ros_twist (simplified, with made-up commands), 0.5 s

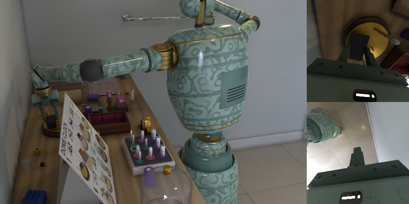R 424 -374 1032, -1 1 -100, 86 -52 -1, 0. L 382 655 804, -8 -9 -99, -36 -92 11, 42. Base. Camera -939 1105 1493, 71 -56 -42, -62 -79 1

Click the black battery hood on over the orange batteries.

right_twist: {linear: {x: 0.000, y: 0.000, z: 0.000}, angular: {x: 0.00, y: 0.00, z: 0.00}}
right_gripper: {position: 0.000}
left_twist: {linear: {x: -0.001, y: -0.003, z: -0.011}, angular: {x: 0.14, y: -0.16, z: 0.00}}
left_gripper: {position: 0.033}
cmd_vel: {linear: {x: 0.000, y: 0.000}, angular: {z: 0.000}}
